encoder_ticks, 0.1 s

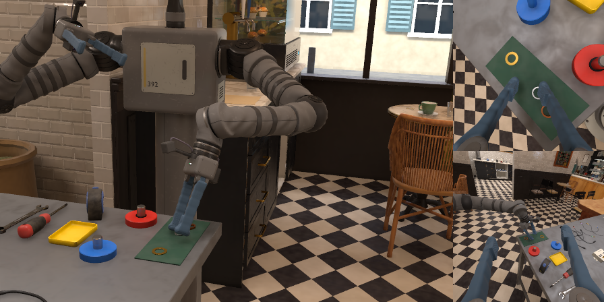R joints 51 47 -15 144 -124 82 -18, 422 -80 1252, 52 81 -29, 85 -44 29, 124. L joints 65 42 -67 89 -140 80 -40, 685 209 909, 44 -21 -87, -81 -52 -28, 39. Camera 1719 502 1399, -94 -18 -28, -19 98 3
2629,2581,1873,3683,636,2975,1843,124,2793,2524,1284,3059,459,2957,1595,39

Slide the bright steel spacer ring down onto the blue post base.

2629,2580,1872,3683,635,2975,1843,124,2785,2533,1285,3076,489,2945,1554,40
